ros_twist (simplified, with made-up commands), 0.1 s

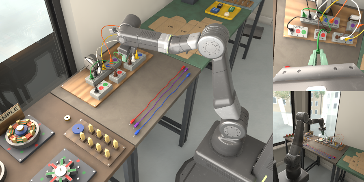R 644 53 1028, 27 -7 -96, 22 -97 13, 11. Base. Camera -49 845 1839, 44 -55 -71, -80 -60 -3

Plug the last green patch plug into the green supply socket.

twist: {linear: {x: 0.045, y: 0.134, z: 0.024}, angular: {x: 0.21, y: -0.61, z: -0.23}}
gripper: {position: 0.000}
cmd_vel: {linear: {x: 0.000, y: 0.000}, angular: {z: 0.00}}
